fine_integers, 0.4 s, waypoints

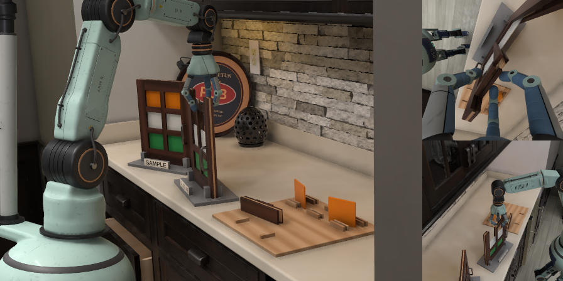R 468 8 270, 0 0 -100, 85 -52 0, 32, tips 0 -31 147, 17 12 145, -17 12 145. Base. Camera -1045 -1320 615, 74 64 -22, 65 -76 -5
46800,783,26996,-27404,-15300,53,3244,0,-3087,14658,1721,1197,14467,-1690,1217,14464,0,0,0

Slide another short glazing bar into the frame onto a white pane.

46803,791,27015,-27406,-15303,44,3981,0,-2787,14658,2421,1397,14667,-2390,1417,14664,11,-15,1
